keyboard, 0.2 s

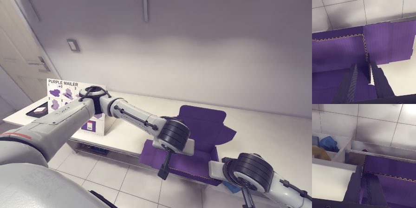R 261 524 169, 14 95 27, -97 7 25, 12. L 73 455 250, 11 92 37, -97 1 26, 32. Base. Head 26 38. Camera 551, 0 62 79, 100 0 0

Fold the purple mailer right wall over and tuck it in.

R> x1 L> a6 f32 w6
